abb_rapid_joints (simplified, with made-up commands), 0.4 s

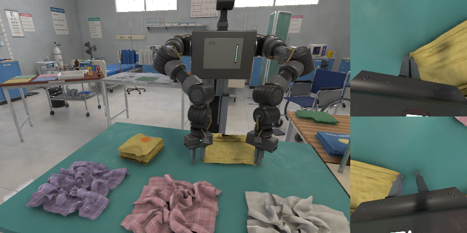R joints 86 9 -119 64 -60 8 122, 600 -146 794, 0 0 -100, 45 -89 0, 32. L joints 85 4 -119 63 -61 9 107, 595 107 794, 1 -1 -100, -71 -71 0, 3. Torso joints 746. Base. Camera 1311 -198 1277, -93 -6 -37, -6 100 0
T_ROB_R: MoveAbsJ [85.5,8.7,-119.5,64.4,-60.4,8.4,122.1], v10, fine, tool0;
T_ROB_R: g_MoveTo 32.4;
T_ROB_L: MoveAbsJ [85.2,4.1,-119.3,62.7,-60.7,8.6,107.2], v10, fine, tool0;
T_ROB_L: g_MoveTo 2.6;
Set_torso [746.3];
Set_base [0.0,0.0,0.0];

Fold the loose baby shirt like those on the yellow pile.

T_ROB_R: MoveAbsJ [85.6,8.7,-119.7,64.3,-60.7,8.5,121.9], v10, fine, tool0;
T_ROB_R: g_MoveTo 32.2;
T_ROB_L: MoveAbsJ [84.8,3.8,-119.6,61.9,-60.6,8.8,106.8], v10, fine, tool0;
T_ROB_L: g_MoveTo 0.0;
